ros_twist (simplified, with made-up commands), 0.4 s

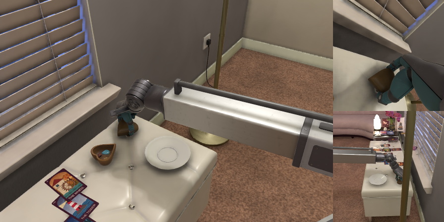R 941 158 16, 0 1 -100, 96 -29 0, 67, tips 15 6 122, 24 88 123, 6 88 123, -8 30 72, -16 31 64. Camera 294 622 700, 54 -57 -62, -73 -69 -1

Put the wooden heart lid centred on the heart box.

twist: {linear: {x: -0.016, y: -0.006, z: 0.015}, angular: {x: 0.00, y: 0.00, z: 0.38}}
gripper: {position: 0.052}
thumb: {thumb_x: -0.002, thumb_y: -0.017, thumb_z: 0.008}
index: {index_x: 0.000, index_y: 0.013, index_z: -0.002}
middle: {middle_x: 0.001, middle_y: 0.010, middle_z: 0.003}
ring: {ring_x: 0.001, ring_y: -0.003, ring_z: -0.010}
little: {little_x: -0.001, little_y: -0.003, little_z: -0.013}
